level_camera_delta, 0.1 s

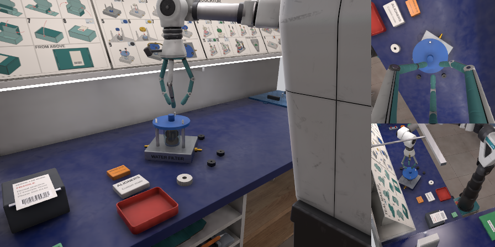R -38 225 818, 0 100 0, 18 0 98, 38, tips 0 -25 199, 22 13 200, -22 13 199. Base. Camera 408, -1 35 94, 100 2 0

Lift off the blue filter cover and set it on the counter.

R485506484499501501499t500501500i499500500m500500500 B500500500
